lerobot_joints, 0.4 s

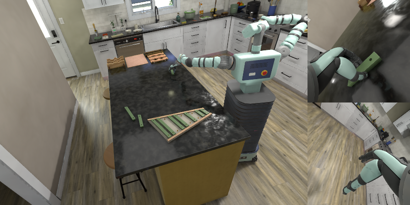R joints 144 76 -94 126 -111 104 -125, 377 -156 342, 0 0 -100, 98 -20 0, 81, tips 13 -10 103, 18 89 104, 3 90 105. L joints 52 77 -57 64 77 -98 131, 480 663 16, -1 12 -99, 8 -99 -12, 23, tips 13 -20 105, 18 -55 105, 4 -56 105. Torso joints 270. Base. Camera -1320 774 976, 79 7 -61, 0 -99 -12
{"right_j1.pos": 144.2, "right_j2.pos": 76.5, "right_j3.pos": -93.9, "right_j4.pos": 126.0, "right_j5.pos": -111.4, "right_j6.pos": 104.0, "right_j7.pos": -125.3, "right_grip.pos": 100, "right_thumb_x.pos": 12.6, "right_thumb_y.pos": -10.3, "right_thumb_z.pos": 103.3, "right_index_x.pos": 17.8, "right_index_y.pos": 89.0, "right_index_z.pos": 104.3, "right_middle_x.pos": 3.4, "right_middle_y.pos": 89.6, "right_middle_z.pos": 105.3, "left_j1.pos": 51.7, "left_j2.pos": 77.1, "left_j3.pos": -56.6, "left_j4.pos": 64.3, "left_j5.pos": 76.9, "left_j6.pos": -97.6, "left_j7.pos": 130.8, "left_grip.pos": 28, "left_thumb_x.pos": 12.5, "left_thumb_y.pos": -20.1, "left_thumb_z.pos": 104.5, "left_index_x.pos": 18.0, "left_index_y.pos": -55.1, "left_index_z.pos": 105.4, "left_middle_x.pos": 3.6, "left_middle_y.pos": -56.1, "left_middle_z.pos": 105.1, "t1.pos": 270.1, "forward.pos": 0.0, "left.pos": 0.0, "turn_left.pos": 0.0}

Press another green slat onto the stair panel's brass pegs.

{"right_j1.pos": 144.2, "right_j2.pos": 76.5, "right_j3.pos": -93.9, "right_j4.pos": 126.0, "right_j5.pos": -111.4, "right_j6.pos": 104.0, "right_j7.pos": -125.3, "right_grip.pos": 100, "right_thumb_x.pos": 12.6, "right_thumb_y.pos": -10.3, "right_thumb_z.pos": 103.3, "right_index_x.pos": 17.8, "right_index_y.pos": 89.0, "right_index_z.pos": 104.3, "right_middle_x.pos": 3.4, "right_middle_y.pos": 89.6, "right_middle_z.pos": 105.3, "left_j1.pos": 51.7, "left_j2.pos": 77.1, "left_j3.pos": -56.6, "left_j4.pos": 64.3, "left_j5.pos": 76.9, "left_j6.pos": -97.6, "left_j7.pos": 130.8, "left_grip.pos": 9, "left_thumb_x.pos": 13.6, "left_thumb_y.pos": -30.9, "left_thumb_z.pos": 101.9, "left_index_x.pos": 17.0, "left_index_y.pos": -47.7, "left_index_z.pos": 103.3, "left_middle_x.pos": 3.6, "left_middle_y.pos": -52.6, "left_middle_z.pos": 104.2, "t1.pos": 270.1, "forward.pos": -0.1, "left.pos": 0.0, "turn_left.pos": 0.0}
